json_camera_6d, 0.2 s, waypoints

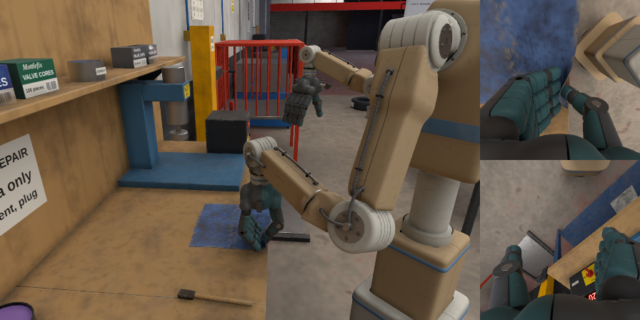R 303 -203 1466, 1 93 38, -78 25 -58, 156, tips 0 -96 181, 43 93 184, 14 93 184, -14 93 184, -43 93 184. L 62 223 956, 3 92 38, 99 2 -12, 0, tips 0 14 182, 43 -9 184, 14 -9 184, -14 -9 184, -43 -9 184. Camera 596, -1 -93 -38
{"right": {"position": [0.303, -0.203, 1.466], "rotation": [0.629, 0.285, -0.723, -0.777, 0.248, -0.579], "gripper": 0.156, "thumb": [0.000, -0.096, 0.181], "index": [0.043, 0.093, 0.184], "middle": [0.014, 0.093, 0.184], "ring": [-0.014, 0.093, 0.184], "little": [-0.043, 0.093, 0.184]}, "left": {"position": [0.062, 0.223, 0.956], "rotation": [0.115, -0.384, 0.916, 0.993, 0.020, -0.116], "gripper": 0.000, "thumb": [0.000, 0.014, 0.182], "index": [0.043, -0.009, 0.184], "middle": [0.014, -0.009, 0.184], "ring": [-0.014, -0.009, 0.184], "little": [-0.043, -0.009, 0.184]}}

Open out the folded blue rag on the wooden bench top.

{"right": {"position": [0.303, -0.203, 1.466], "rotation": [0.629, 0.286, -0.723, -0.777, 0.248, -0.578], "gripper": 0.156, "thumb": [0.000, -0.096, 0.181], "index": [0.043, 0.093, 0.184], "middle": [0.014, 0.093, 0.184], "ring": [-0.014, 0.093, 0.184], "little": [-0.043, 0.093, 0.184]}, "left": {"position": [0.061, 0.221, 0.955], "rotation": [0.115, -0.384, 0.916, 0.993, 0.027, -0.113], "gripper": 0.000, "thumb": [0.000, 0.000, 0.175], "index": [0.043, -0.004, 0.181], "middle": [0.014, -0.004, 0.181], "ring": [-0.014, -0.004, 0.181], "little": [-0.043, -0.004, 0.181]}}
